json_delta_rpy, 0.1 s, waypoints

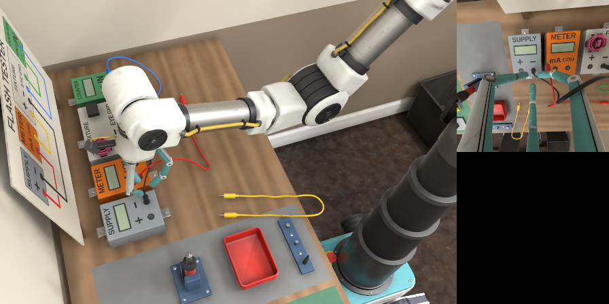R 612 -192 126, 4 1 -100, -52 -85 -4, 24, tips 0 -18 199, 16 10 199, -16 9 199. Base. Camera 619 300 981, -21 -51 -84, -95 31 5

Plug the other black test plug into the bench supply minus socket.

{"arm": {"position": {"x": -3.7, "y": -11.1, "z": 15.3}, "rotation": {"roll": 1.9, "pitch": -4.1, "yaw": -4.8}, "grip": 0.13, "thumb": {"thumb_x": 0.0, "thumb_y": -0.8, "thumb_z": 0.6}, "index": {"index_x": 0.5, "index_y": 0.1, "index_z": 0.5}, "middle": {"middle_x": -0.4, "middle_y": 0.3, "middle_z": 0.5}}, "base": {"forward": -0.1, "left": 0.2, "turn_left": 0.0}}
